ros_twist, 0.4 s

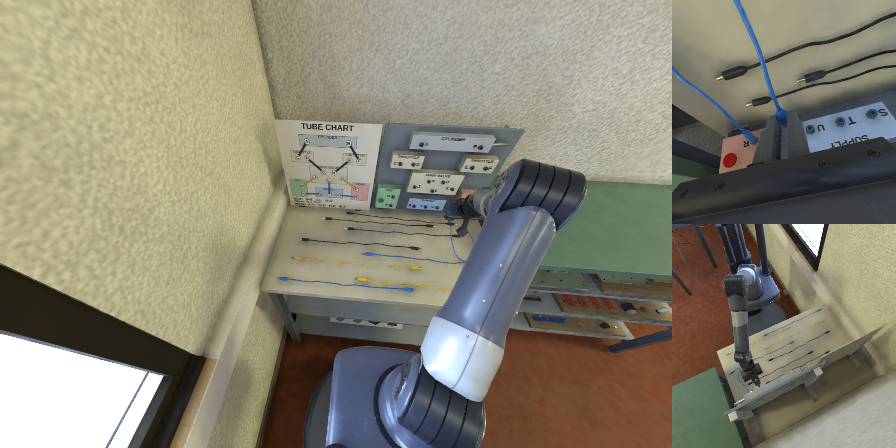R 666 -220 842, 51 1 -86, -2 100 0, 11. Camera 19 161 1486, 66 7 -75, 11 -99 0

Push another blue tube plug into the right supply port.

twist: {linear: {x: 0.054, y: 0.064, z: -0.024}, angular: {x: 0.00, y: 0.00, z: 0.00}}
gripper: {position: 0.000}
